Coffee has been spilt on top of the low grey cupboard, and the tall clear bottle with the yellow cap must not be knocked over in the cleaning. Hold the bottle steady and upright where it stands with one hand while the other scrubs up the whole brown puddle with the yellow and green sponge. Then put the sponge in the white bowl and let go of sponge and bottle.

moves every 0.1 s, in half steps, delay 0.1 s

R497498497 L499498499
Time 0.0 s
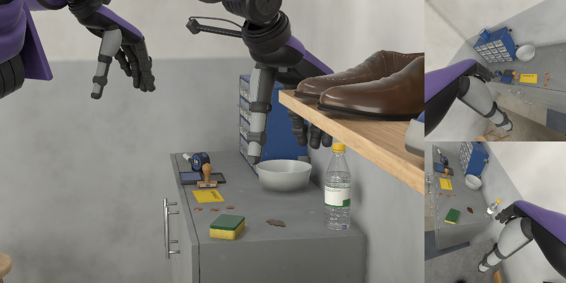C511 R536568578500600500563500578168t526481716i537682718m507683719r478684713l451681680e438434476 L438553708500600500438500422168t526519716i537318718m507317719r478316713l451319680e322490757

L500500497
L497504497e508536506
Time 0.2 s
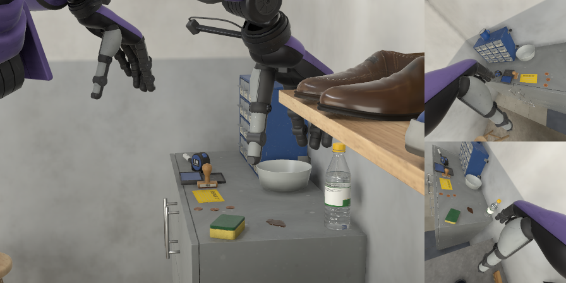C511 R536568578500600500562500578168t526481716i537682718m507683719r478684713l451681680e438434476 L439553708500600500438500422168t526519716i537318718m507317719r478316713l451319680e322490757

Re527504524 L497508497e511554509
Re522510523 L499514499e511560509
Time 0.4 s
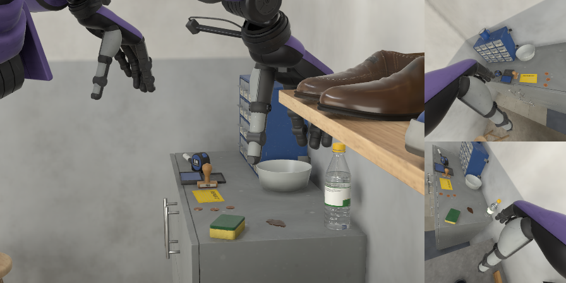C511 R536568578500600500562500578168t526481716i537682718m507683719r478684713l451681680e438435476 L438554708500600500438500422168t526519716i537318718m507317719r478316713l451319680e323494757

R499496499e521514524 L499520499e511560509
Re518516524 L497522497e513564507
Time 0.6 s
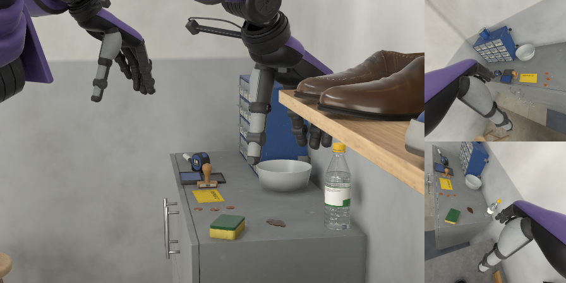C511 R536568578500600500562500578168t526481716i537682718m507683719r478684713l451681680e437437476 L439556708500600500438500422168t526519716i537318718m507317719r478316713l451319680e324499758

Re518518524 L497526497e513568507
R499496496e517522523 L499530496e513572507
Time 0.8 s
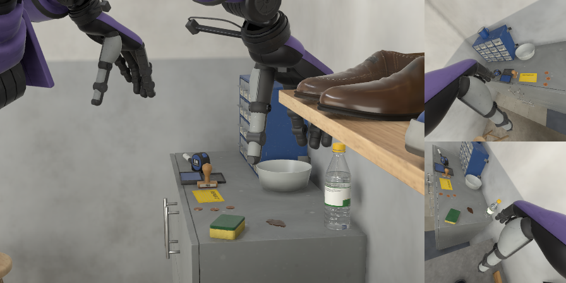C511 R536568578500600500562500578168t526481716i537682718m507683719r478684713l451681680e435439476 L438559708500600500438500422168t526519716i537318718m507317719r478316713l451319680e325505758

Re515526521 L500532497e513574507
Re514528523 L497536497e514576506
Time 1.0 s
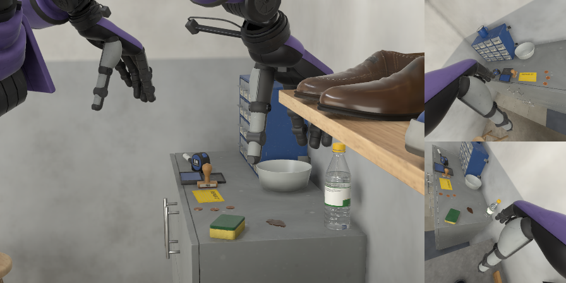C511 R536568578500600500563500578168t526481716i537682718m507683719r478684713l451681680e433443475 L439563708500600500438500422168t526519716i537318718m507317719r478316713l451319680e327512759

Re514530523 L499538499e513580507
Re515532524 L499542499e513582507
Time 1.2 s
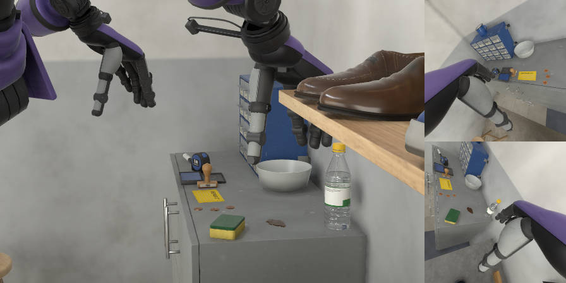C511 R536568578500600500563500578168t526481716i537682718m507683719r478684713l451681680e431447475 L439567708500600500438500422168t526519716i537318718m507317719r478316713l451319680e328519759

R499496499e515532524 L497542497e513582507
Re515532524 L499544496e514582506
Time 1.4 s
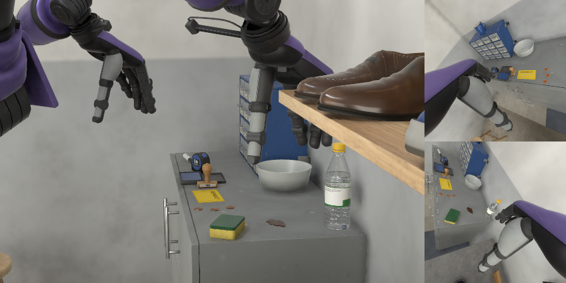C511 R536568578500600500563500578168t526481716i537682718m507683719r478684713l451681680e429451474 L438572708500600500438500422168t526519716i537318718m507317719r478316713l451319680e330527760

Re515532524 L500544497e514582506
Re517532526 L500546497e513582504
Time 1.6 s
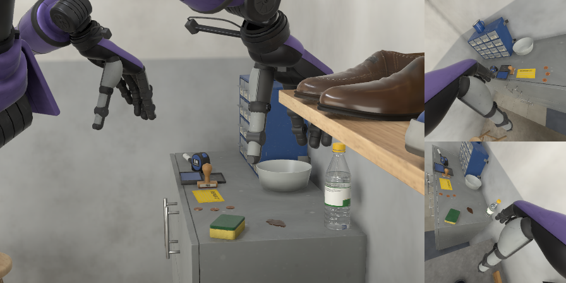C511 R536568578500600500562500578168t526481716i537682718m507683719r478684713l451681680e427455474 L439577708500600500438500422168t526519716i537318718m507317719r478316713l451319680e331535760

Re518534524 L499544499e513580504
Re521538519 L497542497e513580504
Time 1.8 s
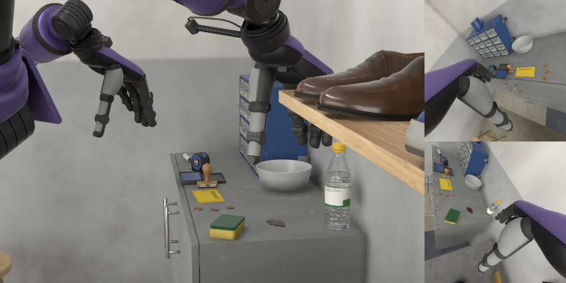C511 R536568578500600500562500578168t526481716i537682718m507683719r478684713l451681680e425460474 L439582708500600500438500422168t526519716i537318718m507317719r478316713l451319680e333542760

Re524542516 L497542497e513580504
Re524542516 L500542497e513578504
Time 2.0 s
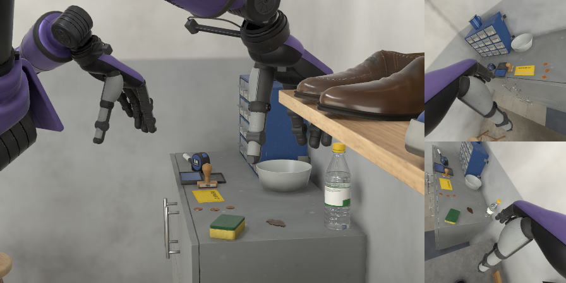C511 R536568578500600500563500578168t526481716i537682718m507683719r478684713l451681680e424465473 L439586708501600500438500422168t526519716i537318718m507317719r478316713l451319680e334550760

Re525542517 L500540497e514576503
R499500499e527542519 L497536497e510566504
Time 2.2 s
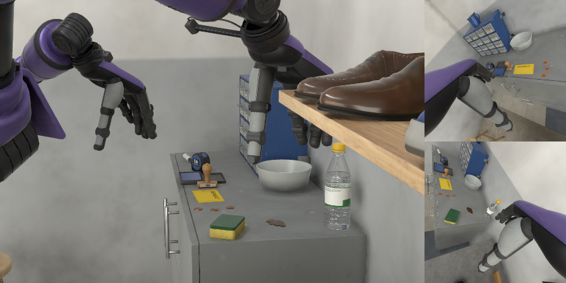C511 R536568578500600500563500578168t526481716i537682718m507683719r478684713l451681680e423471473 L439591708500600500438500422168t526519716i537318718m507317719r478316713l451319680e336557760

Re528538520 L497532497e507552507
Re529530519 L499528499e503538509
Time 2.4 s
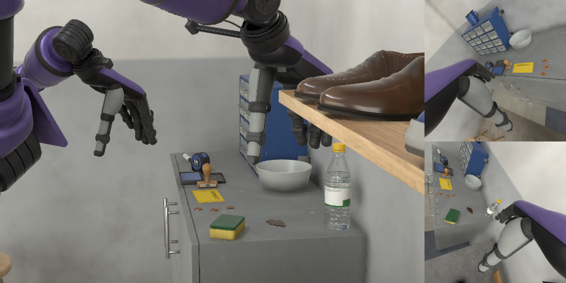C511 R536568578500600500563500578168t526481716i537682718m507683719r478684713l451681680e422476472 L439595708500600500438500422168t526519716i537318718m507317719r478316713l451319680e337562761

Re531522520 L499524499e500530508
Re532516522 L497518497e497526508
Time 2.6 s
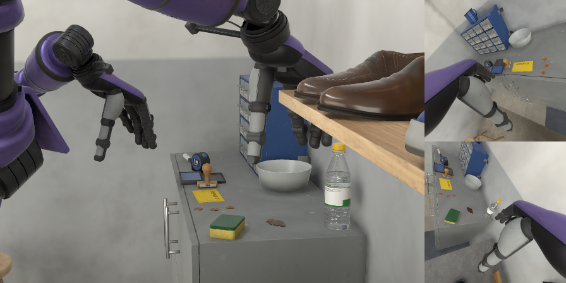C511 R536568578500600500563500578168t526481716i537682718m507683719r478684713l451681680e422480472 L439597708500600500438500422168t526519716i537318718m507317719r478316713l451319680e338564761

Re532512522 L497516497e497526508
R499500499 L499512499
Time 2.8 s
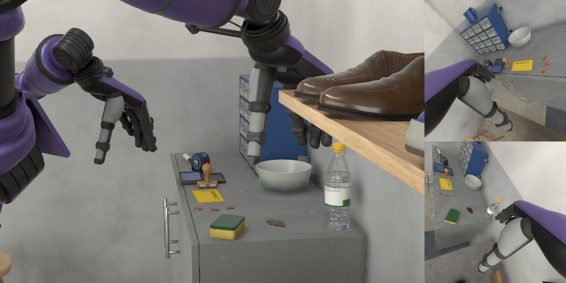C511 R536568578500600500563500578168t526481716i537682718m507683719r478684713l451681680e422482472 L438599708500600500438500422168t526519716i537318718m507317719r478316713l451319680e338566762

R499502499e531500523 L499508499e497518506
hold
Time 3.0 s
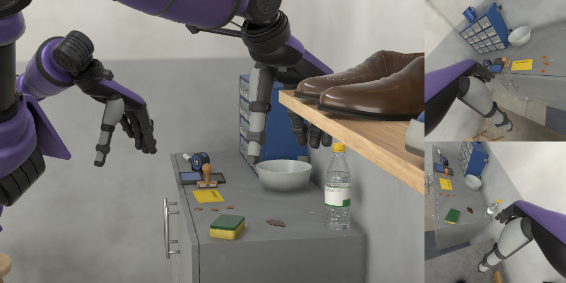C511 R536568578500600500563500578168t526481716i537682718m507683719r478684713l451681680e422483472 L438600708500600500438500422168t526519716i537318718m507317719r478316713l451319680e338566762

hold
hold
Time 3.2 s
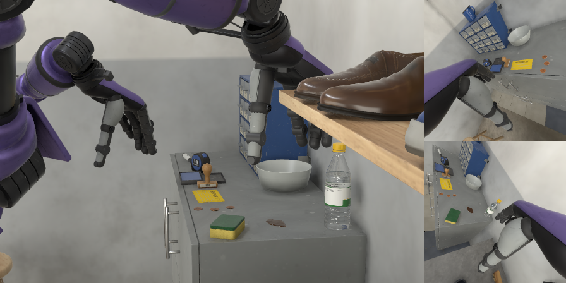C511 R537568578500600500562500578168t526481716i537682718m507683719r478684713l451681680e422484472 L439600708500600500438500422168t526519716i537318718m507317719r478316713l451319680e338567762

R497498497
hold
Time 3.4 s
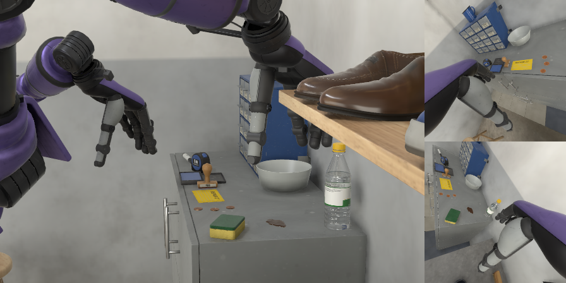C511 R536568578500600500562500578168t526481716i537682718m507683719r478684713l451681680e422484472 L438600708500600500438500422168t526519716i537318718m507317719r478316713l451319680e338567762

hold
hold
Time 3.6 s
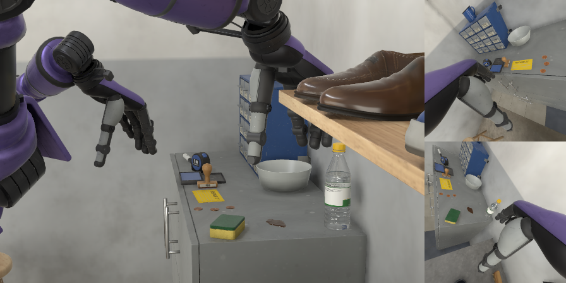C511 R536568578500600500562500578168t526481716i537682718m507683719r478684713l451681680e423484472 L438600708500600500438500422168t526519716i537318718m507317719r478316713l451319680e338567762

Li501500500m501500500r500514502l500503502
Li503500500m502500500r500565492l503535511
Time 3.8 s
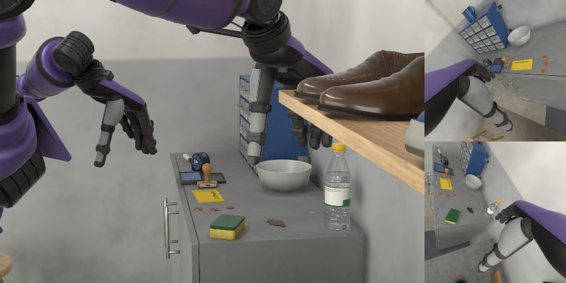C511 R536568578500600500562500578168t526481716i537682718m507683719r478684713l451681680e423484472 L438600708500600500438500422168t526518716i537318718m507317719r478325714l451321681e338567762

Li504500500m503500500r503608447l509589496
Lm503500500r504592412l513607449
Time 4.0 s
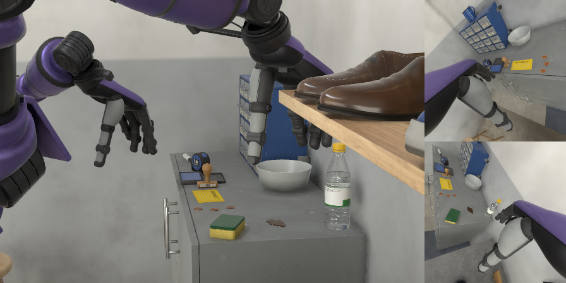C511 R536568578500600500562500578168t526481716i537682718m507683719r478684713l451681680e423484472 L438600708500600500438500422168t526519716i540318718m509317719r479386701l454361691e338567762

Lr504544416l509571417
Lr501507455l503524433
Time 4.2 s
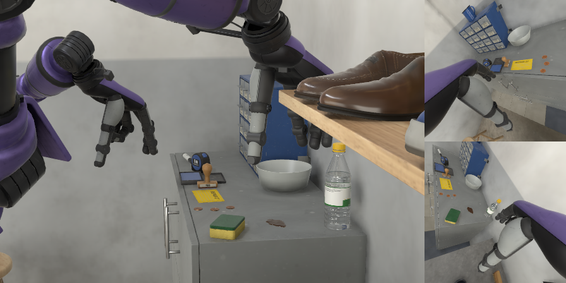C511 R536568578500600500562500578168t526481716i537682718m507683719r478684713l451681680e423484472 L438600708500600500438500422168t526519716i541318718m511317719r482430623l463434621e338567762

Li501500500r501500487l500500473
Lr500500496l501498493
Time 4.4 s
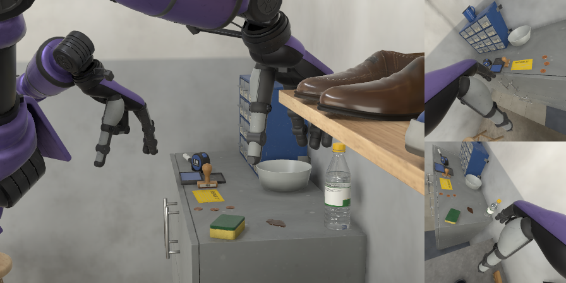C511 R536568578500600500562500578168t526481716i537682718m507683719r478684713l451681680e423484472 L438600708500600500438500422168t526519716i541318718m511317719r482430618l462433609e338567762

R500500506500498497500t500508501i500492501m500492500r500492500l500494503 L507500490499504499500t500492502i500511501m500508500l501498495e493504507
R503502520499492493500t500511501i500488501m500488500r500488500l500491505 L523502475493510496500t500488502i500515501m500512500e490488507
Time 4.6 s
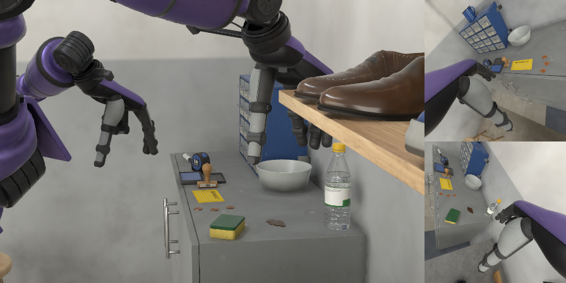C511 R537568578500600500562500578168t526483717i537680719m507682719r478682713l451679681e423484472 L439601708500600500437500422168t527517717i541321719m511318719r482430616l463432606e338566762

R507506538497486486500t500512501i500486500m500488500r500488500l500493504 L543502458489520494500t500489501i500513500m500512500e486472508
R511508554495480480500t500513500i500489500m500488500r500488500l501496502 L561502443483526491500t500489500i500511500m500512500e483458508
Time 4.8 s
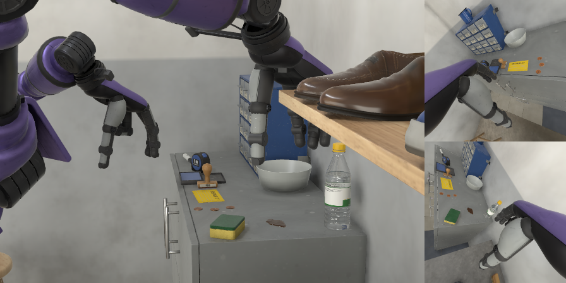C511 R538569582505600499558498581152t526492717i537670719m507672719r478673713l451673684e425484473 L444601703501600496432498427151t527507718i541333719m511328719r482430616l463431604e338562762

R511508562493476476500t500513500i500488500m500488500r500488500l501491504 L572500430480530488500t500490499i500512500m500512500e494480503
R511508565495476474500t500512500i500487500m500488500r500488500l501489504 L576500426478532486500t500489500i500513500m500512500e507524499
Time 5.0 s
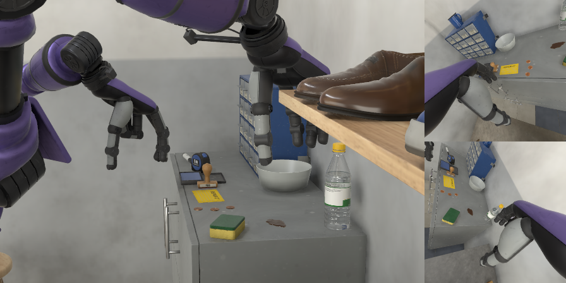C511 R540570589513599496551497586136t526501718i537663720m507665719r478665713l452669686e428483475 L452602696502599490424494435137t527501718i541339719m511335719r482430616l463431604e338556761

R509508564497476475500t500513500i500488500m500488500r500488500l500489504 L577500427476532484500t500489500i500512500m500512500e516558496
R509506564499476476500t500512500i500488500m500488500r500488500l500488503 L579498429475530483500t499488500i500512500m500512500e518570493
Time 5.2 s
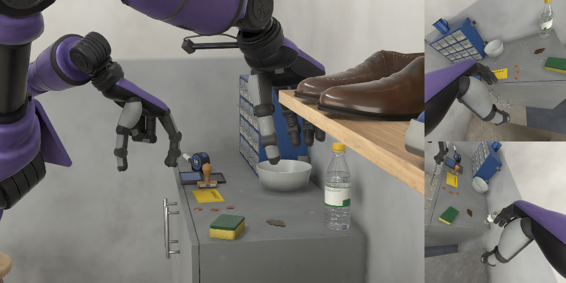C511 R542571598524597495540495591117t526510718i537652719m507655719r478656713l453654692e431482478 L462602685502598480415491449120t527493718i541349719m511345719r482430616l463431604e341560759

R508506562499476476500t500511500i500495500m500488500r500488500l499496500 L577500427476528481500t500489500i500512500m500512500e520572489
R509510564499476476500t500503500i500495500m500495500r500495500l499501499 L579502426476528481500t500490500i500510500m500512500e521568485
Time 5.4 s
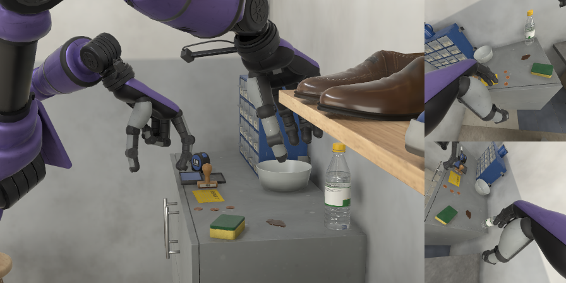C511 R543572603531595495534494594107t526516718i537648719m507649719r478650713l454647694e434480481 L469602679502596473410490457108t526487718i541355719m511351719r482430616l463431604e345564756

R509510564499476476500t500503500i500497500m500496500r500496500l498506498 L579504426476528481500t500490500i500505500m500510500e516536487
R511510562499474476500t500504500i500496500m500499500r500499500l498503497 L577506427476528481500t500491500i500502500m500505500e511506489
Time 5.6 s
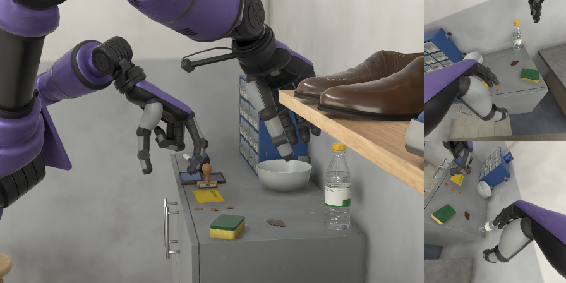C511 R545573610539592496525494597104t526517718i537646719m507647719r478647713l454646694e437479484 L477602671501594466405490469096t526481718i541360719m511358719r482430616l463431604e348566753

R512512561499474476500t500502500i500499500m500498500l498508497 L577506430476526481500t500497500m500503500e510494487
R513512560499476476500t500505500i500497500m500498500l499502498 L576506432476526481500t500497500e517498480
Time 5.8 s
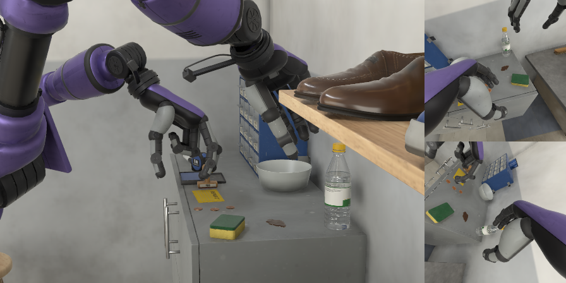C511 R548574617547588497516494599099t526520718i537645719m507646719r478646713l452649692e441477488 L485603662499591458402491482090t526477718i541360719m511360719r482430616l463431604e351563749

R515516558500476477500t500499500i500501500m500499500 L574512436476524481500i500503500m500503500r500499499e526506472
R518520555499474476500 L573516440476522481500i500501500m500501500r500499500e529522466
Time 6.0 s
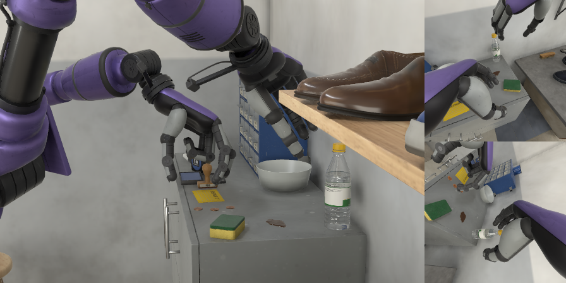C511 R550576623554584500507495600097t526521718i537644719m507645719r478646713l452651691e444476492 L493604655496587451400492496089t526476718i541361719m511361719r482430616l463431604e355561744

R522520554499474476500i500501500l500499500 L571518441476522481500e536536457
R522522551499474476500 L567524443478522483500i500499500m500499500e546548441
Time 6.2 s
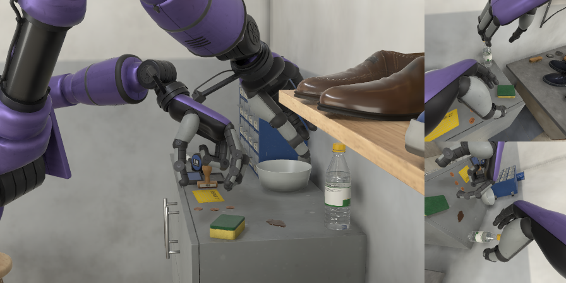C511 R553578631563577505495498600100t526519718i537645719m507645719r478646713l452650691e447475497 L502606646492582443401498511087t526475718i541362719m511362719r483429616l463431604e360563738

R522524546499478479500 L561528451480516483500e543552441
R519522531499482484500 L549526461485510487500e535546447
